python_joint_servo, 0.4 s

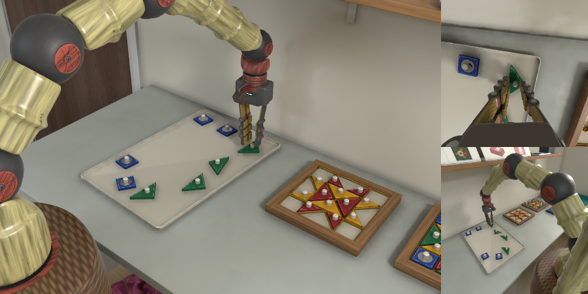R joints -12 45 22 61 0 52 -10, 752 157 44, 0 0 -100, 37 -93 0, 23. Torso joints 166. Base. Camera -62 -757 832, 51 66 -56, 80 -61 1
arm.servo_j([-0.214, 0.777, 0.385, 1.066, -0.003, 0.903, -0.168])
arm.gripper.move(0.023)
torso.move(0.166)
base.move(0.000, 0.000, 0.000)

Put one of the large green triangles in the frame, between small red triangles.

arm.servo_j([-0.213, 0.785, 0.391, 1.065, 0.000, 0.888, -0.171])
